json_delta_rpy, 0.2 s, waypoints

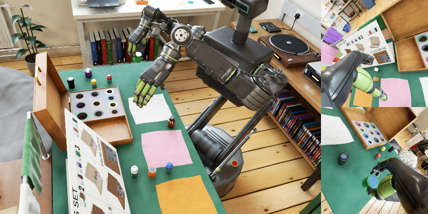R 270 -405 885, 0 1 -100, 100 9 0, 35, tips 15 21 124, 24 70 126, 6 71 125, -10 41 57, -21 40 52. L 543 19 1047, 0 0 -100, -100 0 0, 96, tips 15 12 123, 21 -106 124, 4 -106 125, -13 -107 122, -28 -104 102. Base. Camera 991 526 1635, -51 -51 -69, -76 65 8

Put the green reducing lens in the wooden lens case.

{"right": {"position": {"x": 34.7, "y": 9.7, "z": 20.0}, "rotation": {"roll": 0.3, "pitch": 0.3, "yaw": 1.4}, "grip": 0.21, "thumb": {"thumb_x": 0.9, "thumb_y": 14.1, "thumb_z": -2.5}, "index": {"index_x": -1.0, "index_y": -7.3, "index_z": -1.4}, "middle": {"middle_x": 0.0, "middle_y": -6.8, "middle_z": -2.6}, "ring": {"ring_x": -0.1, "ring_y": 0.2, "ring_z": -0.3}, "little": {"little_x": 0.0, "little_y": 1.0, "little_z": -0.8}}, "left": {"position": {"x": 0.9, "y": -0.3, "z": -0.3}, "rotation": {"roll": -0.1, "pitch": 0.0, "yaw": 0.0}}}
